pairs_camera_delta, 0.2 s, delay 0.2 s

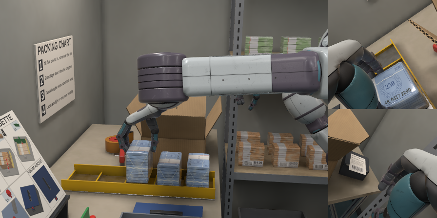R 374 -24 1896, -15 89 43, -61 -43 67, 40, tips 21 28 153, 30 88 155, 6 88 154. L -86 134 1478, -1 97 25, 99 3 -11, 72, tips 21 -11 154, 30 -103 155, 6 -104 155. Base. Camera 660, 1 -97 -25

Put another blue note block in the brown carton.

R: position x=+2 y=+1 z=+0 grip=-1 thumb thumb_x=+0 thumb_y=+0 thumb_z=+0 index index_x=+0 index_y=-1 index_z=+0 | L: position x=+2 y=-99 z=-26 rotation rx=+0.0 ry=+3.8 rz=+1.0 grip=-15 thumb thumb_x=+1 thumb_y=-26 thumb_z=-3 index index_x=+0 index_y=+18 index_z=-2 middle middle_x=+0 middle_y=+10 middle_z=-2 | base forward=+0 left=+0 turn_left=+0.0
